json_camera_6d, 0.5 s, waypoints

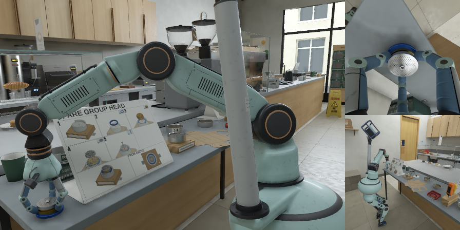R -354 252 713, 2 96 26, -94 -7 32, 52, tips 0 -34 146, 30 17 147, -30 17 146. Base. Camera 400, -3 -98 -19
{"arm": {"position": [-0.354, 0.252, 0.713], "rotation": [-0.331, 0.253, -0.909, -0.943, -0.073, 0.324], "gripper": 0.052, "thumb": [0.000, -0.034, 0.146], "index": [0.030, 0.017, 0.147], "middle": [-0.030, 0.017, 0.146]}, "base": [0.000, 0.000, 0.000]}

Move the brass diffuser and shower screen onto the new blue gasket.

{"arm": {"position": [-0.354, 0.256, 0.716], "rotation": [-0.333, 0.190, -0.924, -0.942, -0.035, 0.332], "gripper": 0.038, "thumb": [0.000, -0.020, 0.141], "index": [0.013, 0.006, 0.140], "middle": [-0.013, 0.006, 0.140]}, "base": [0.000, 0.000, 0.000]}
